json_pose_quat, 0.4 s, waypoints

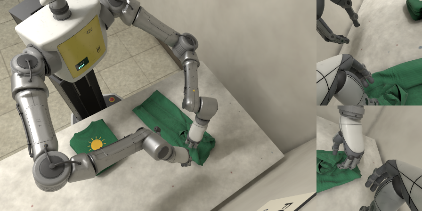R 687 -95 164, -7 -5 -100, 81 57 -8, 42, tips 14 22 134, 25 80 135, 7 80 135, -11 80 132. L 683 61 96, -6 20 -98, -27 94 21, 34, tips 14 -26 134, 25 -75 136, 7 -76 136, -12 -76 131. Base. Camera 748 -371 1165, -25 39 -89, 81 58 3
{"right": {"position": [0.687, -0.095, 0.164], "rotation": [0.019, -0.460, -0.887, 0.038], "gripper": 0.042, "thumb": [0.014, 0.022, 0.134], "index": [0.025, 0.080, 0.135], "middle": [0.007, 0.080, 0.135], "ring": [-0.011, 0.080, 0.132]}, "left": {"position": [0.683, 0.061, 0.096], "rotation": [0.014, 0.137, -0.985, -0.103], "gripper": 0.034, "thumb": [0.014, -0.026, 0.134], "index": [0.025, -0.075, 0.136], "middle": [0.007, -0.076, 0.136], "ring": [-0.012, -0.076, 0.131]}, "base": [0.000, 0.000, 0.000]}

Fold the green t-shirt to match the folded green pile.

{"right": {"position": [0.704, -0.090, 0.164], "rotation": [0.025, -0.478, -0.877, 0.046], "gripper": 0.043, "thumb": [0.014, 0.021, 0.134], "index": [0.025, 0.081, 0.135]}, "left": {"position": [0.723, 0.135, 0.147], "rotation": [0.021, 0.272, -0.959, -0.073], "gripper": 0.037, "thumb": [0.014, -0.023, 0.134], "index": [0.025, -0.078, 0.136], "middle": [0.007, -0.078, 0.136], "ring": [-0.011, -0.079, 0.131]}}
